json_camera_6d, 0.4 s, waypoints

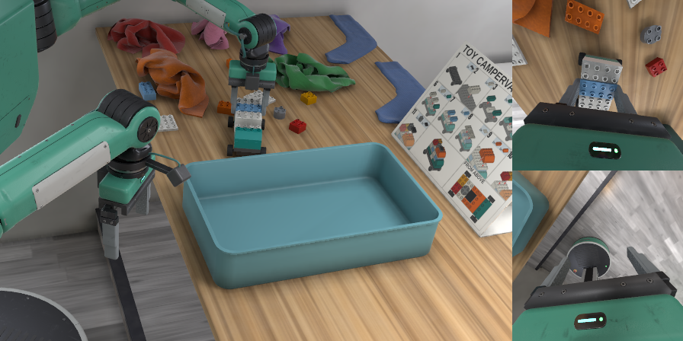R -208 93 1225, -10 81 57, -28 53 -80, 110. L -18 -152 1870, -9 82 57, 100 7 6, 63. Base. Camera 1025, 10 -81 -57
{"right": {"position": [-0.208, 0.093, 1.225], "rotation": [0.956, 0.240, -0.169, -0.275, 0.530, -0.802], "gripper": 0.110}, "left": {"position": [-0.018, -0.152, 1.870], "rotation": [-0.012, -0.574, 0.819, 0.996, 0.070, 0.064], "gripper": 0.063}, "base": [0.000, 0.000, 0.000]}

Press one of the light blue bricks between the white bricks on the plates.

{"right": {"position": [-0.209, 0.094, 1.225], "rotation": [0.956, 0.240, -0.169, -0.275, 0.530, -0.802], "gripper": 0.110}, "left": {"position": [-0.021, -0.140, 1.880], "rotation": [-0.012, -0.574, 0.819, 0.995, 0.075, 0.067], "gripper": 0.053}, "base": [0.000, 0.000, 0.000]}
